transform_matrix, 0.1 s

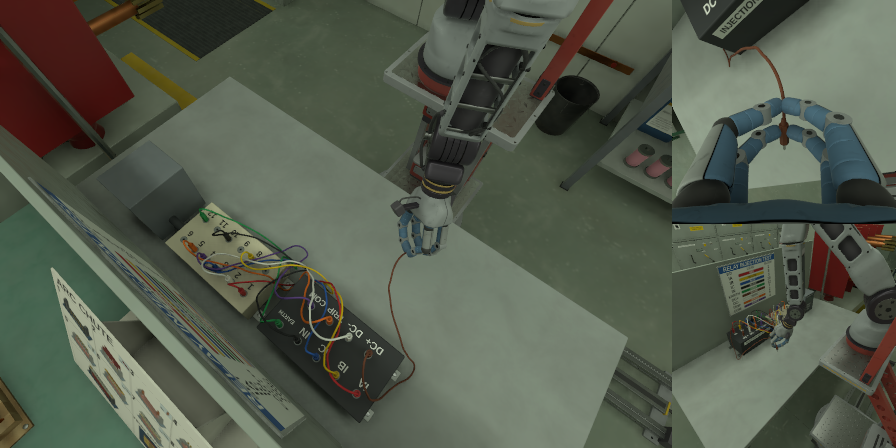R 527 177 154, 37 18 -91, -38 -86 -33, 0, tips 18 -7 143, 18 4 142, -18 10 144, -18 -11 144. Base. Camera 862 221 830, -36 -28 -89, -64 77 1
matrix: 0.844 -0.384 0.373 0.527 -0.473 -0.862 0.182 0.177 0.252 -0.330 -0.910 0.154; gripper: 0.000; thumb: 0.018 -0.007 0.143; index: 0.018 0.004 0.142; middle: -0.018 0.010 0.144; ring: -0.018 -0.011 0.144
base: 0.000 0.000 0.000

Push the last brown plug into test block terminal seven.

matrix: 0.790 -0.370 0.488 0.564 -0.500 -0.850 0.165 0.139 0.354 -0.375 -0.857 0.165; thumb: 0.018 0.020 0.125; index: 0.018 -0.029 0.117; middle: -0.018 -0.030 0.114; ring: -0.018 0.031 0.114
